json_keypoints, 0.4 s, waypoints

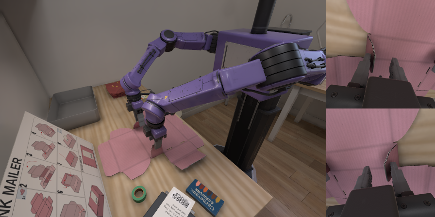R 610 -87 67, -3 19 -98, 14 -97 -19, 40. L 588 73 67, 2 -18 -98, 14 -97 18, 40. Base. Camera 707 511 550, -29 -77 -57, -92 38 -5
{"right": {"points": [613.4, -109.3, 184.7, 606.2, -57.7, 72.6, 614.4, -116.3, 61.2]}, "left": {"points": [584.8, 95.4, 184.9, 591.8, 44.1, 72.6, 583.5, 102.8, 61.4]}, "base": [0.0, 0.0, 0.000]}

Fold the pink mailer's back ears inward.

{"right": {"points": [608.6, -74.7, 151.1, 601.6, -26.5, 38.7, 608.2, -74.1, 28.6]}, "left": {"points": [589.7, 61.8, 150.7, 596.9, 13.3, 38.4, 590.2, 61.1, 28.2]}, "base": [-0.1, 0.0, 0.000]}
